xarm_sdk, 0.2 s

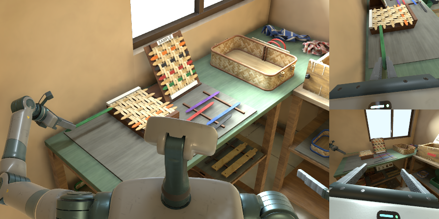R 341 -450 1108, 89 37 -25, 33 -92 -19, 128. L 769 442 940, 47 -49 -73, -72 -70 1, 15. Base. Camera -573 9 2030, 80 2 -60, 2 -100 -1
right.set_servo_cartesian([341.4, -450.0, 1108.3, -142.6, -71.3, -16.4])
right.set_gripper_position(850)
left.set_servo_cartesian([768.6, 442.4, 939.8, 179.6, -42.9, -45.4])
left.set_gripper_position(97)
base.move(0.0, 0.0, 0.0)

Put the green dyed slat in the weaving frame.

right.set_servo_cartesian([341.3, -450.3, 1108.2, -142.5, -71.4, -16.5])
left.set_servo_cartesian([771.4, 446.6, 923.2, 179.9, -42.7, -45.4])
left.set_gripper_position(1)
base.move(0.0, 0.3, 0.0)
